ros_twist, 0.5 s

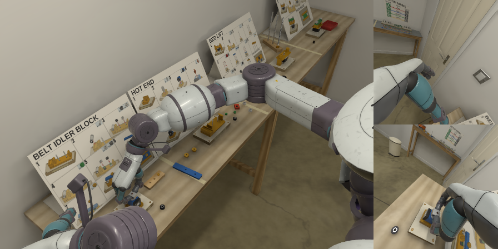R 761 -33 71, -1 -2 -100, 23 97 -2, 4, tips 24 39 133, 27 72 135, 9 54 82. L 697 343 425, 66 -44 -61, -42 -89 19, 119, tips 21 14 152, 30 -130 154, 6 -130 154. Base. Camera 294 543 1017, 31 -69 -65, -91 -41 0

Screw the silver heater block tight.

right_twist: {linear: {x: -0.003, y: -0.002, z: -0.002}, angular: {x: 0.01, y: 0.00, z: -1.23}}
right_gripper: {position: 0.000}
right_thumb: {thumb_x: 0.000, thumb_y: 0.000, thumb_z: 0.000}
right_index: {index_x: 0.000, index_y: 0.000, index_z: 0.000}
right_middle: {middle_x: 0.000, middle_y: 0.001, middle_z: -0.003}
left_twist: {linear: {x: 0.000, y: 0.000, z: 0.000}, angular: {x: 0.00, y: 0.00, z: 0.00}}
left_gripper: {position: 0.119}
left_thumb: {thumb_x: 0.000, thumb_y: 0.000, thumb_z: 0.000}
left_index: {index_x: 0.000, index_y: 0.000, index_z: 0.000}
left_middle: {middle_x: 0.000, middle_y: 0.000, middle_z: 0.000}
cmd_vel: {linear: {x: 0.000, y: 0.000}, angular: {z: 0.000}}
